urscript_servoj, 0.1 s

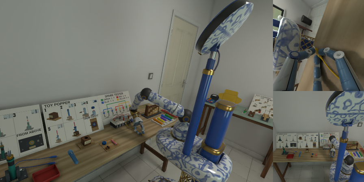R joints -31 66 -34 91 42 96 -9, 352 122 13, -81 23 -54, 52 -15 -84, 11, tips 0 -19 147, 11 1 143, -12 1 144. Torso joints 517. Base. Camera -319 972 711, 66 -70 -29, -70 -71 13
servoj([-0.5385, 1.1547, -0.5855, 1.5934, 0.7246, 1.6710, -0.1496])
rq_move(235)
set_thumb([0.000, -0.019, 0.147])
set_index([0.011, 0.001, 0.143])
set_middle([-0.012, 0.001, 0.144])
set_torso([0.517])
set_base([0.000, 0.000, 0.0000])

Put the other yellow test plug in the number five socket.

servoj([-0.5410, 1.1340, -0.5894, 1.6029, 0.7163, 1.6802, -0.1465])
rq_move(255)
set_index([0.000, 0.002, 0.138])
set_middle([-0.001, 0.002, 0.139])
